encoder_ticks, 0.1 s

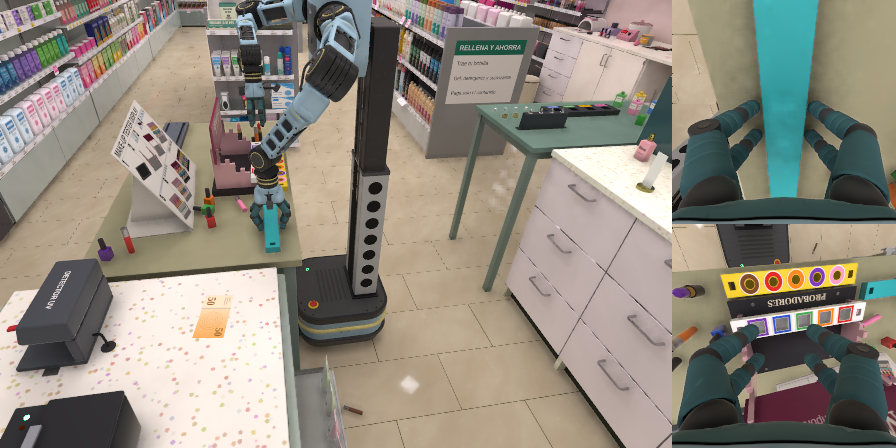R joints 80 33 -106 123 71 -65 9, 315 -19 1075, -2 21 -98, 8 98 20, 48, tips 19 -33 131, 19 31 131, -19 32 131, -19 -31 131. L joints 68 79 -122 107 -117 41 41, 294 394 916, 0 0 -100, 100 0 0, 49, tips 18 32 131, 19 -33 131, -19 -33 131, -19 32 131. Torso joints 929. Base. Camera 286 1383 1610, -15 -80 -58, -99 17 3
2962,2420,841,3451,2860,1307,2145,48,19,-33,131,19,31,131,-19,32,131,-19,-31,131,2818,2950,658,3266,712,2518,2519,49,18,32,131,19,-33,131,-19,-33,131,-19,32,131,929,0,0,2048

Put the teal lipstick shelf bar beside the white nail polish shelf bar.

3013,2598,908,3546,2989,1359,2061,60,19,-38,131,19,38,131,-19,38,131,-19,-38,131,2820,2954,658,3268,714,2519,2516,24,18,22,131,19,-22,131,-19,-21,131,-19,21,131,926,0,0,2048
